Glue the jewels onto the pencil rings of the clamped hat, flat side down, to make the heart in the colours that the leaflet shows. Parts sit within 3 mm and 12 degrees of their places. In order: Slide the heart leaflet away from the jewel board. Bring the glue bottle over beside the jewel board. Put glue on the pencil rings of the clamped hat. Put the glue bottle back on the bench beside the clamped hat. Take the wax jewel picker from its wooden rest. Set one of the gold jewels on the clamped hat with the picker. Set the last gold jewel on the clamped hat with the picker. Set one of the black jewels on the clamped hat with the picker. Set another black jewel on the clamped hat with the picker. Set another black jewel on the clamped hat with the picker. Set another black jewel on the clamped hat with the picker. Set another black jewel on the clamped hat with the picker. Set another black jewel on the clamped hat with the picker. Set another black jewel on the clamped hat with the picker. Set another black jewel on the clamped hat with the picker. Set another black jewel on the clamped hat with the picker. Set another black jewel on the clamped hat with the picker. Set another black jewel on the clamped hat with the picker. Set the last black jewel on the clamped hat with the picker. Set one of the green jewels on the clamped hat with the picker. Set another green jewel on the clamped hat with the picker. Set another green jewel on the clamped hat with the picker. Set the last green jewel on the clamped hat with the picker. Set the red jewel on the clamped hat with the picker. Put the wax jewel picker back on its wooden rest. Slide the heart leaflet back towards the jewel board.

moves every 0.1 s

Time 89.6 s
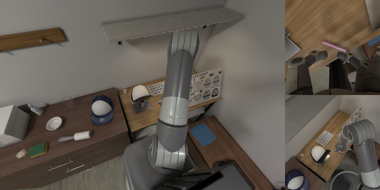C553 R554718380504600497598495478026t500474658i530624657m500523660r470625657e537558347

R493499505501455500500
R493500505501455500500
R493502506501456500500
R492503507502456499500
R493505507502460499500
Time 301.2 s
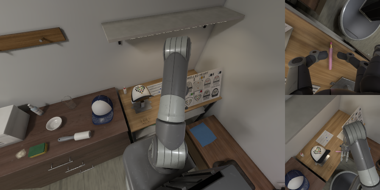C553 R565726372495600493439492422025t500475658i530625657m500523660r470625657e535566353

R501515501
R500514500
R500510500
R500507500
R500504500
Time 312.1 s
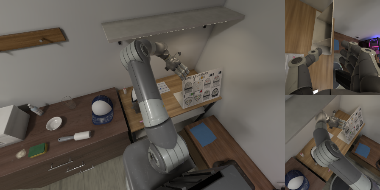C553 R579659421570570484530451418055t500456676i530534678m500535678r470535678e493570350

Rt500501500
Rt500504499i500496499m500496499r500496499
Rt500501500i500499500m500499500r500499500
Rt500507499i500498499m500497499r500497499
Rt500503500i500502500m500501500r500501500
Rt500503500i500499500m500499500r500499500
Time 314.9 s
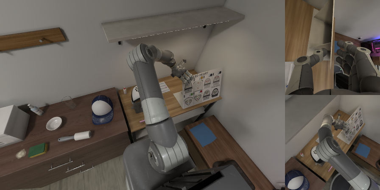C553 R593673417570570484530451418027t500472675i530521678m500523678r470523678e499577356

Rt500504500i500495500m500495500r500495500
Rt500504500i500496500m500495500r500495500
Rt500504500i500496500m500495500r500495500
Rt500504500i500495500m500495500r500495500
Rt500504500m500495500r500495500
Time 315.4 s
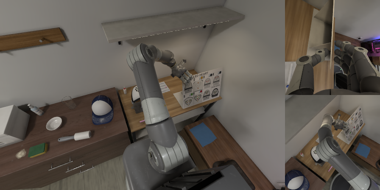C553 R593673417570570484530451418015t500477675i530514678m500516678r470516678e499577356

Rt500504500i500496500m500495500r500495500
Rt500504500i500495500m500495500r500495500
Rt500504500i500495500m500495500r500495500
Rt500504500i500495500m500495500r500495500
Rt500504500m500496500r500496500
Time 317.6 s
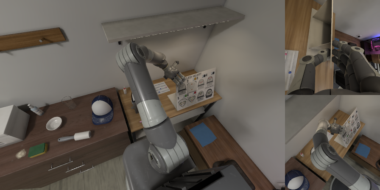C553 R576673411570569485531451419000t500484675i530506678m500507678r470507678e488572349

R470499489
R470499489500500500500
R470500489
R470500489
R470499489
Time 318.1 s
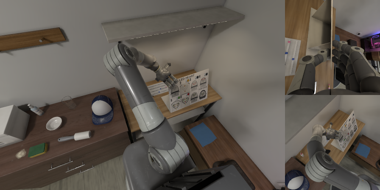C553 R560673406570569485531451418000t500484675i530506677m500507678r470507678e478569341

R471499489
R473500490500499500500
R476500491
R481500493
R487500495
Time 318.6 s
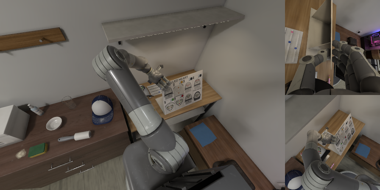C553 R546673400571569486532451419000t500484675i530506677m500507678r470507678e471567334

R494501498
R498501500
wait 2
Ri500499500r500496498
hold
R500500499t500504498m500498499r500497499
Rt500501500m500499500r500499500
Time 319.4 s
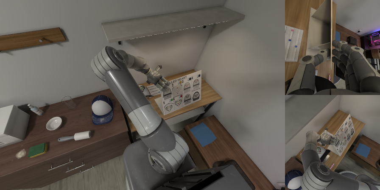C553 R544673400571569486532451419000t500484675i530506678m500507678r470507678e470567333

R500500500t500499500i500501500m500501500r500501500
Rt500498500i500502500m500502500r500502500
Rt500497500i500504500m500504500r500503500
Rt500496500i500505500m500505500r500505500
Rt500488500i500516500m500516500r500515500
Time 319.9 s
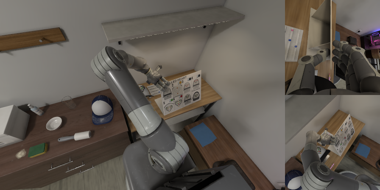C553 R544673400571569486532451419006t500481676i530509678m500510678r470511678e470567333

Ri500516500m500515500r500515500
Rt500494500
hold
hold
R498497500m500501500
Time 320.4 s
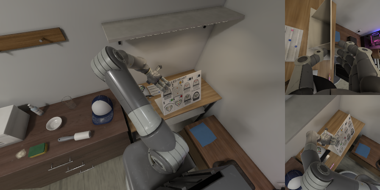C553 R544673400571569486532451419029t500472676i530525678m500525678r470525678e470567333

R494494501
R488489502e502493496
R484484503t500496500i500504501m500504500r500504500e501492494
R481480504t500488500i500513501m500513500r500512500
R480477505t500485500i500515500m500515500r500514499
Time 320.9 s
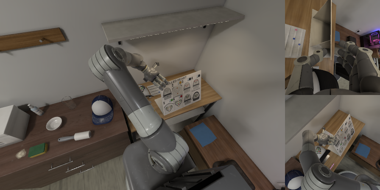C553 R537666401571569486532451419037t500469676i530529678m500529678r470529679e470564330

R489470506500501496500
R504465504500503491500t500498500i500501500m500501500r500501500
R522465497501505487500t500494500i500506500m500505500r500506500
R536469488502506485500t500486500i500513500m500513500r500514500
R546475478502508486500t500483500i500517500m500517500r500517500
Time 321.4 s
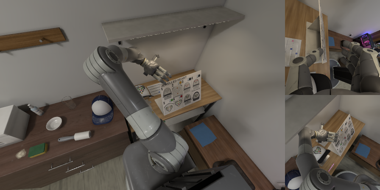C553 R543649400580557483519449416064t500456676i530543678m500543678r470543678e467564327

R550480472502509489500
R552485468502509494500e509491500
R551489466502509499500e517485501
R552492464502509502500e521482501
R551494465501508504500e524481502
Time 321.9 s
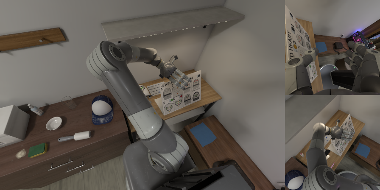C553 R568641385581551472501451413089t500443676i530555678m500555678r470555678e473558327

R550495466500507505500e527482503
R547496469500506505500e527484503
R538497476500504504500e523487502
R526497484500503503500
R516498491
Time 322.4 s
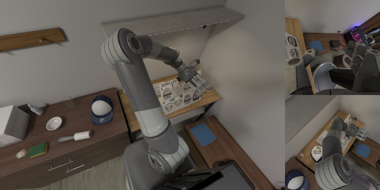C553 R593639368572558463496451413089t500443676i530555678m500555678r470555678e486550328

R509499495
R504499497
hold
hold
hold
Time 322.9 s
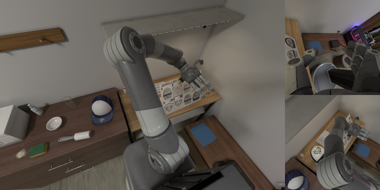C553 R596638366572559463495451413089t500443676i530555678m500555678r470555678e487550328

hold
hold
hold
hold
hold
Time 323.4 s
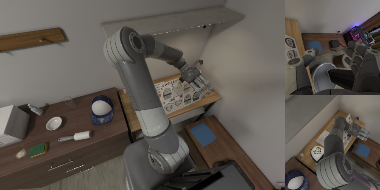C553 R596639366572559463495451413089t500443676i530555678m500555678r470555678e487550328

done
